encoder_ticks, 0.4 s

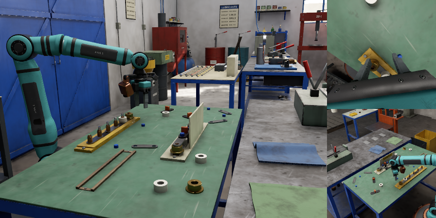R joints -28 -12 115 0 77 143, 469 217 90, 0 -1 -100, 91 -42 0, 60. Base. Camera 1164 -1110 429, -38 89 -24, 92 39 -2
1728,1907,3357,2044,2929,3676,60,0,0,2048

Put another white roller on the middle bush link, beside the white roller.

1662,2009,3277,2047,2906,3741,60,0,0,2048
